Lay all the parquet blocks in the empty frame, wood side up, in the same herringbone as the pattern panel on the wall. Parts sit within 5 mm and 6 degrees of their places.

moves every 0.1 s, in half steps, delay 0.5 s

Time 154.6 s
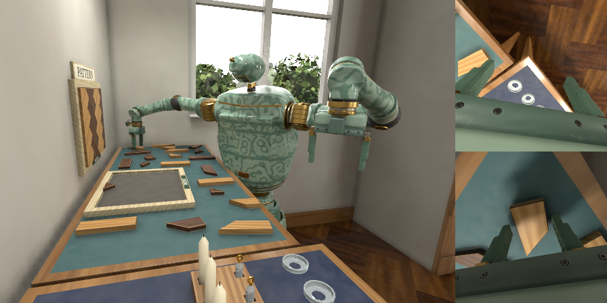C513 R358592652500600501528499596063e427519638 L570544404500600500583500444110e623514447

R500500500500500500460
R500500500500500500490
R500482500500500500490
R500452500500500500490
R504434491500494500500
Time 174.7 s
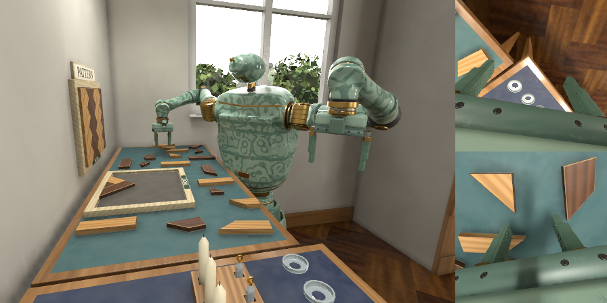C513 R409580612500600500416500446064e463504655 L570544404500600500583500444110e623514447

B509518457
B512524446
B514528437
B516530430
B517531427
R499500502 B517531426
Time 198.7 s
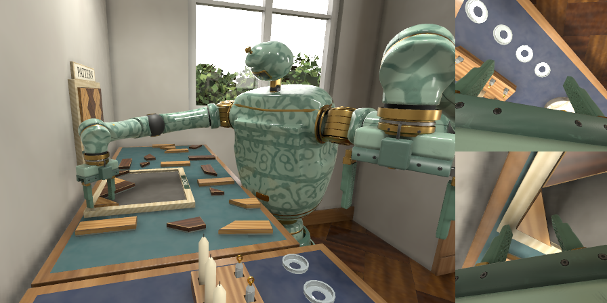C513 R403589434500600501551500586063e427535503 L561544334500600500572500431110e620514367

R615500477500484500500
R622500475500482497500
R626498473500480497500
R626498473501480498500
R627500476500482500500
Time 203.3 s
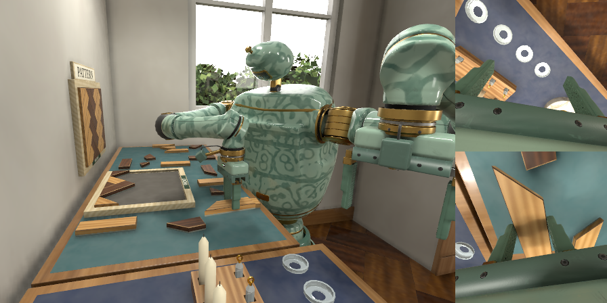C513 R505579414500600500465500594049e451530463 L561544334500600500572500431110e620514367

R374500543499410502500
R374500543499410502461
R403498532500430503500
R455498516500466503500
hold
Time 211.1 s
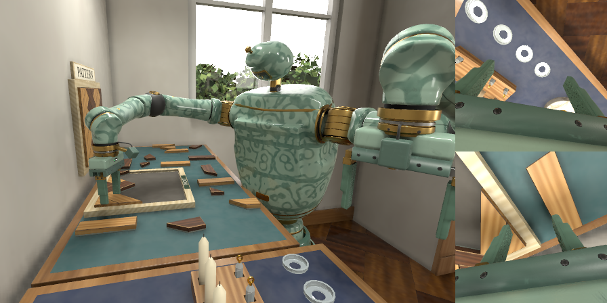C513 R417579419500600501502501400064e431513492 L560544334500600500572500431110e620514367

hold
R500502500
R498518503
R496536505502504501500
R496540505
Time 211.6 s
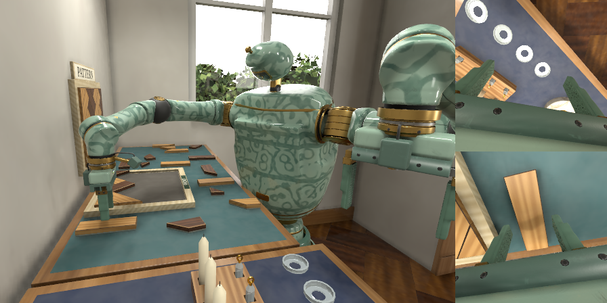C513 R419584408500600500527500404064e439518477 L560544334500600500572500431110e620514367

R499532502
R500516500
hold
hold
hold
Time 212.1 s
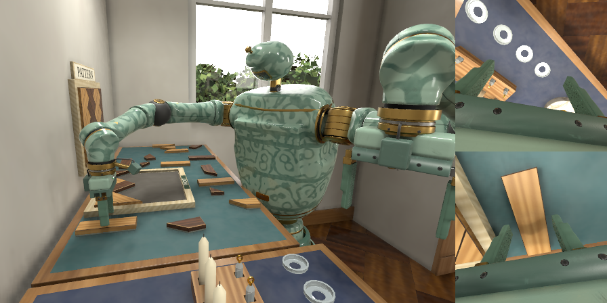C513 R419589408499600501525501403064e439520476 L561544334500600500572500431110e620514367

R502498501499500502460
R502498501499500502460
R500498500500500500460
R500500500500500500490
R502482501500500500490
R500452503500500500490
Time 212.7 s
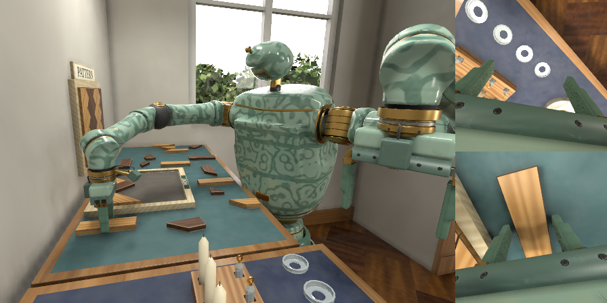C513 R419592408499600501525501403064e439523476 L561544334500600500572500431110e620514367

R497434513500502500500
R493436535500508500500
R488456562500516500500
R482478587501522498500
R477492606501526498500
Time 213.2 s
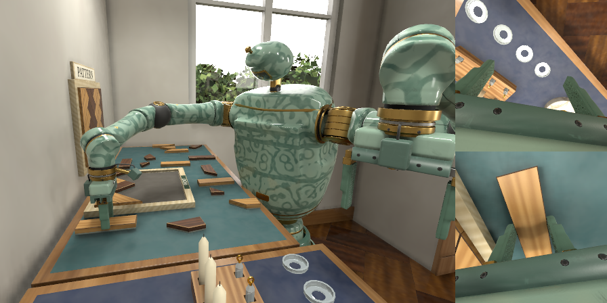C513 R419590408499600501525501403049e439522476 L560544334500600500572500431110e620514367

R476498617501530498500
R475498622501532498500
R475500625501534498500
R475500625501534498500
R475500622501532498500
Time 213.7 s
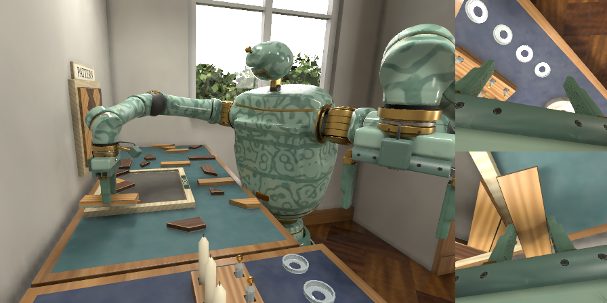C513 R416579420498600500515501401049e432513490 L560544334500600500572500431110e620514367

R475498622500532500500
R474500623502532501500
R473500621503530500500
R477500613501530498500
R482508597501526498500
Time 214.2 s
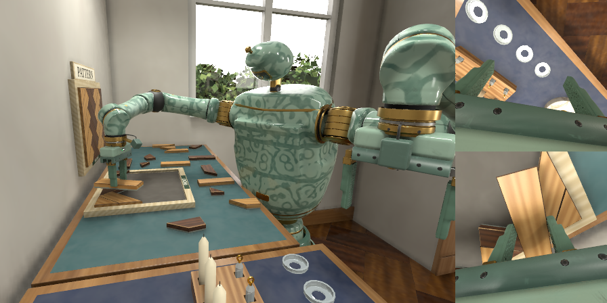C513 R409579455500600500482500402049e425511522 L560544334500600500572500431110e620514367

R486520575500520500500
R488522549502512501500
R496512522
R499502504
hold
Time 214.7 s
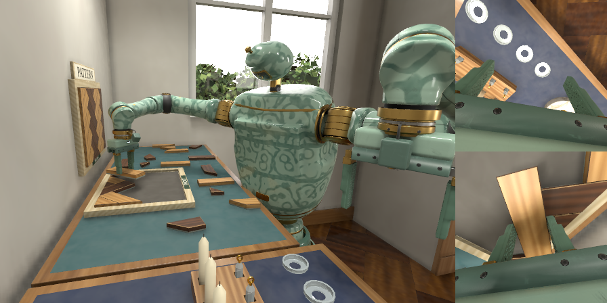C513 R403579486500600500456500410049e429515551 L560544334500600500572500431110e620514367

hold
R502506501
R502514501
R502524501
R500528500
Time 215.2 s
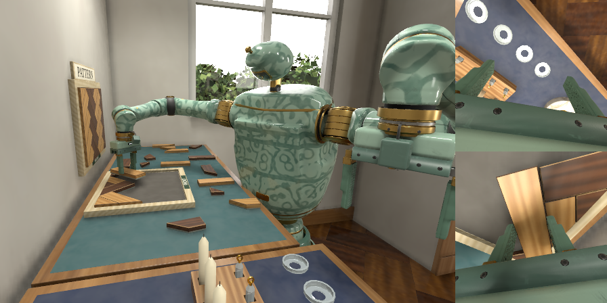C513 R401583494500600500449500414049e433518559 L561544334500600500572500431110e620514367

R498518499
R497506498
R497500498
R496500499
hold
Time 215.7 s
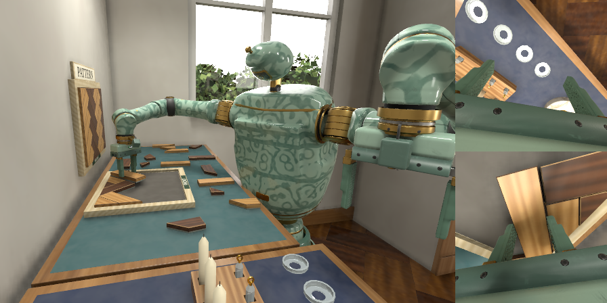C513 R401587494500600501449500414049e432519558 L560544334500600500572500431110e620514367

hold
hold
R500500500502500501515
hold
R500500500500500500500
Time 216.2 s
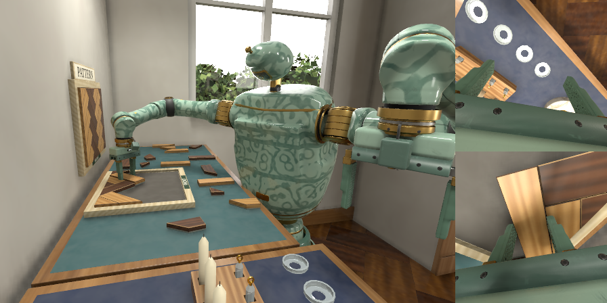C513 R400589494500600501450500414049e432519557 L561544334500600500572500431110e620514367

hold
R500488503
R500468503
R496454512500504500500
R489454532500510500500
R478468556500518500500
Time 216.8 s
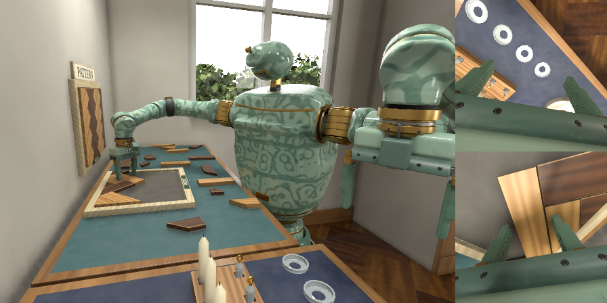C513 R400589493500600501449501414064e432519557 L561544334500600500572500431110e620514367

R467486576500526500500
R461496594500532500500
R457498603500536500500
R455500609500536500500
R453500610500536500500
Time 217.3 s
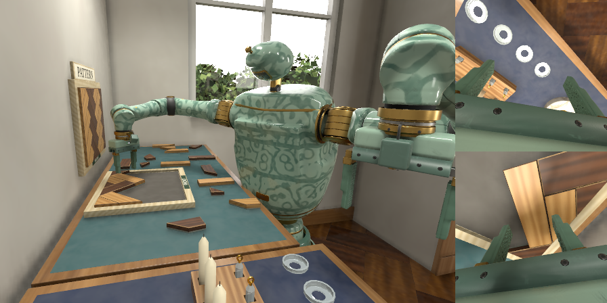C513 R399581497500600501447500415064e433518560 L561544334500600500572500431110e620514367

R455500612501536498500
R455500609500538500500
R456504604502536501500
R459508600502534501500
R464514586502528501500
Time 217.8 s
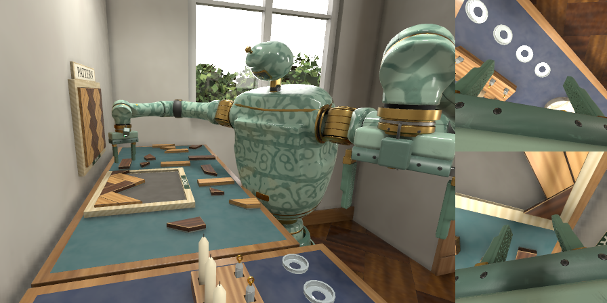C513 R388579521500600500424500435064e441523572 L561544334500600500572500431110e620514367

R472524567502522501500
R481522541502514501500
R491512516
R498502503
hold
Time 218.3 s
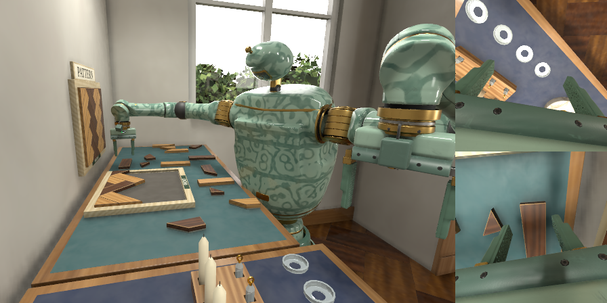C513 R377580550501600499407500463064e444525576 L561544334500600500572500431110e620514367

hold
R503520502500502500500
R506540505502504501500
R504544505
R502534501
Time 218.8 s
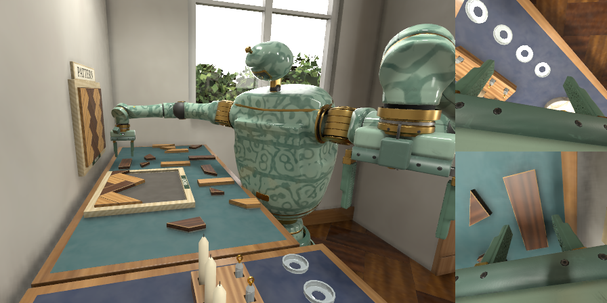C513 R373584560500600500403500474064e443524575 L561544334500600500572500431110e620514367

R500518500
hold
hold
hold
R500498500500500500460
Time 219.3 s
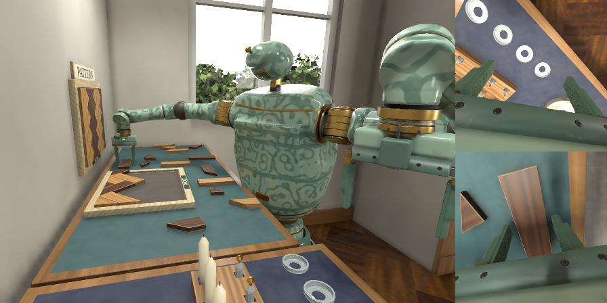C513 R373591560500600501403500476064e444525575 L560544334500600500572500431110e620514367

R502498501500500500460
R502498501500500500460
R500498500500500500490
R500482500500500500490
R500452500500500500490
R507434488
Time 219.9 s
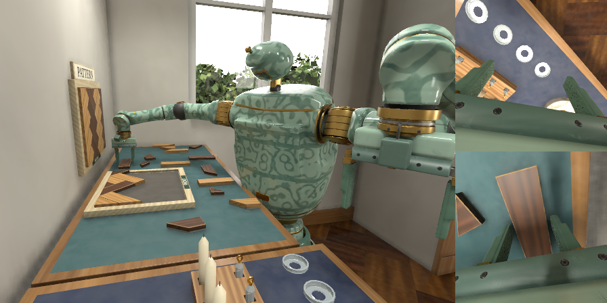C513 R373593560500600501403500475049e443525575 L560544334500600500572500431110e620514367

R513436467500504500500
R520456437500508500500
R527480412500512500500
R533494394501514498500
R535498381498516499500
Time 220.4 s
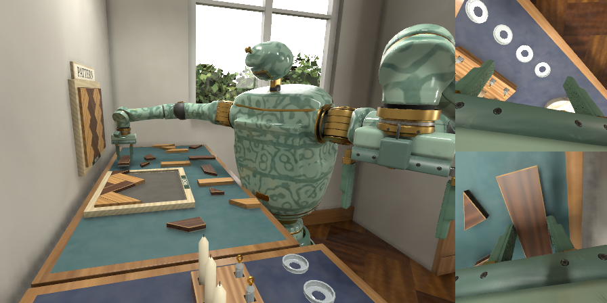C513 R373586560500600501403500476049e444525575 L560544334500600500572500431110e620514367

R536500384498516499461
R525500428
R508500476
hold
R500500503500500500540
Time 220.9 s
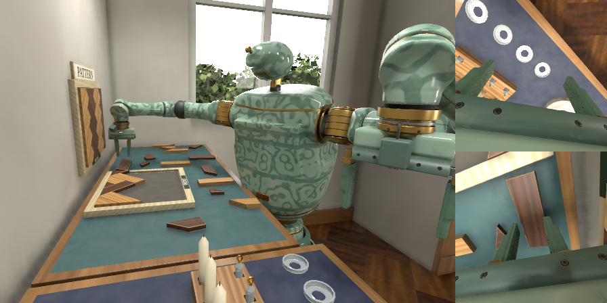C513 R380579539499600502401500485039e443524575 L561544334500600500572500431110e620514367

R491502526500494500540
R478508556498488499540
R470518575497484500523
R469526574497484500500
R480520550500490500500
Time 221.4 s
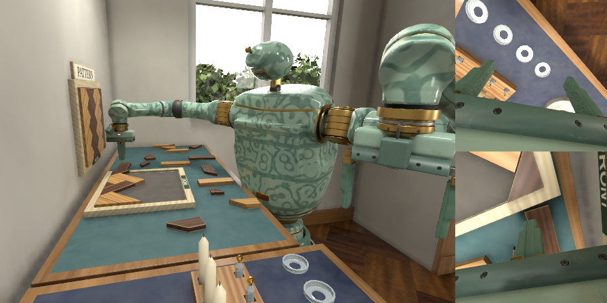C513 R383579526500600501400500491000e440523571 L560544334500600500572500431110e620514367

R493508520
hold
hold
R503520502502504501500
R504542505502506501500
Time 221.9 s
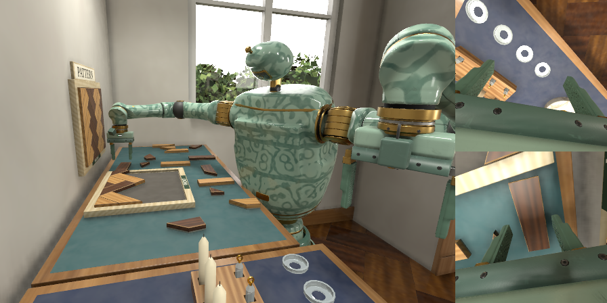C513 R377583541500600500402500480063e442524573 L561544334500600500572500431110e620514367

R503546502
R500534500500502500500
R500518500
hold
hold
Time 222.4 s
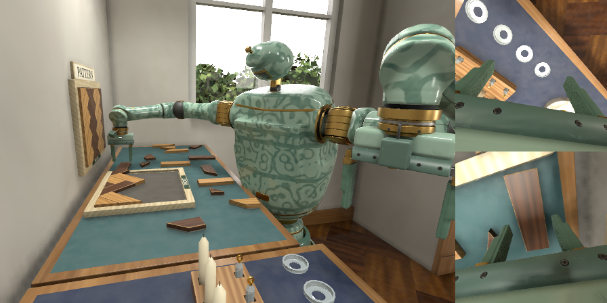C513 R377587543500600501402500480063e442524573 L561544334500600500572500431110e620514367

hold
R500498500500500500460
R500498500500500500460
R500498500500500500460
R502498501500500500490
R502494501500500500490
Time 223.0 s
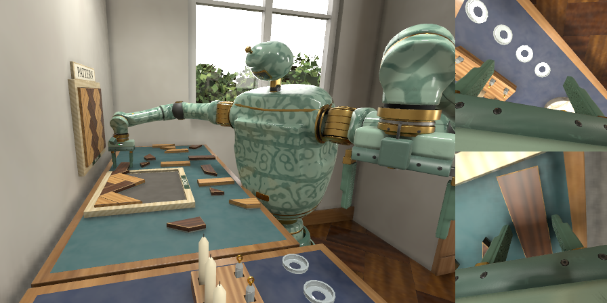C513 R377593543500600501402500482063e442524573 L561544334500600500572500431110e620514367

R502468501500500500490
R502440497
R509432479500504500500
R515442454500506500500
R524466425500510500500
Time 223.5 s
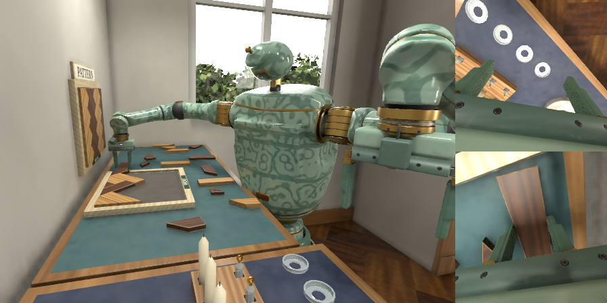C513 R377593543500600501402500482049e442524573 L560544334500600500572500431110e620514367

R530488405500512500500
R535498391500514500500
R537498382498516499500
R538498381498516499500e464490448
R539500379498516499500e465486441
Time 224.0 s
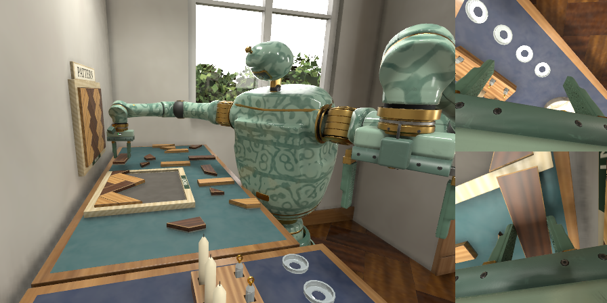C513 R379579536499600501401500485049e442523573 L561544334500600500572500431110e620514367

R539498379500518500500
R540498382500518500500
R539498379497516500500
R539498379497516500500
R538498381498516499500
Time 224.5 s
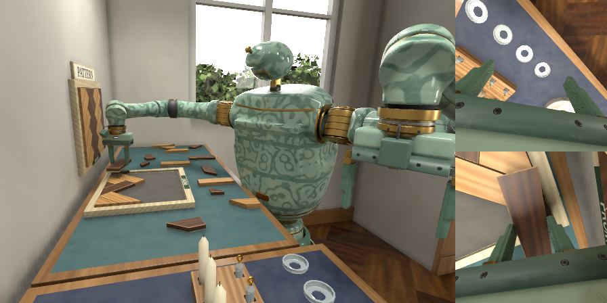C513 R389579505499600501400499499049e435522563 L560544334500600500572500431110e620514367

R538500381498516499500
R538498381499516502500
R540498382499516502500
R538498388500516500500
R532500399498514499500
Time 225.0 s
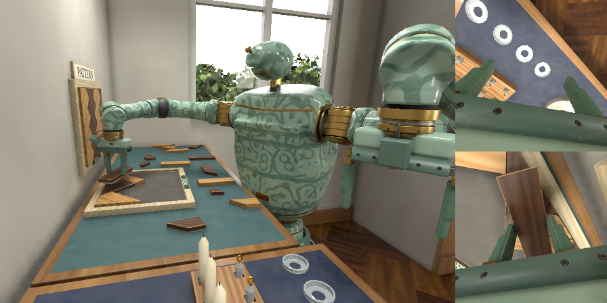C513 R399579473499600501401499515049e426520542 L560544334500600500572500431110e620514367

R525504418497512500500
R518508441499508502500
R509506469499504502500
hold
hold
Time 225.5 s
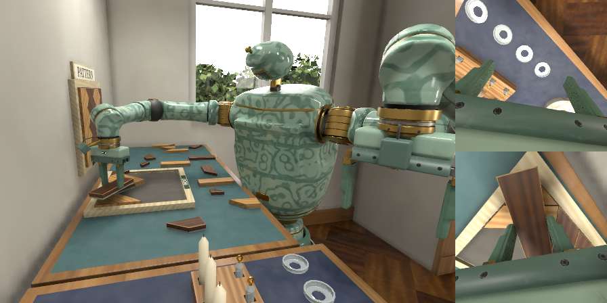C513 R409579441499600501404499530049e424521514 L560544334500600500572500431110e620514367

hold
hold
hold
B496500495
B486501481
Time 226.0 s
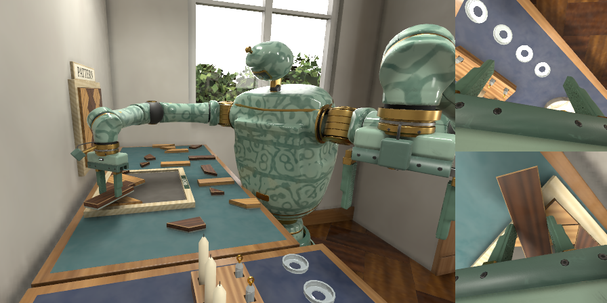C513 R412580430499600500406499535049e427522501 L560544334500600500572500431110e620514367

B472501463
B463502451
B461502449
B467502456
B480501473
hold
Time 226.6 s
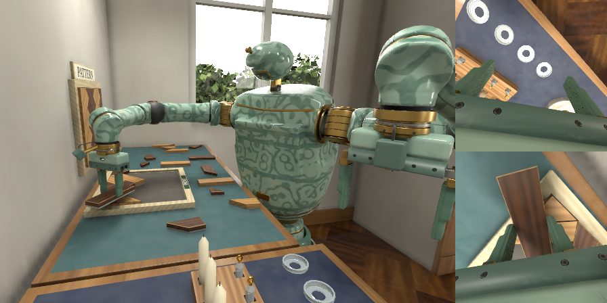C513 R412581433499600501407499535049e428522506 L559545334500600500571500430110e618514367

hold
hold
hold
hold
hold
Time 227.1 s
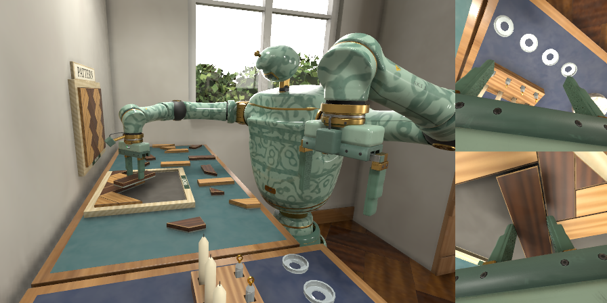C513 R417580472499600500414499551049e444522539 L546544350500600500558500419110e610514371

hold
R500514497
R496530495
R498538496
R498530499
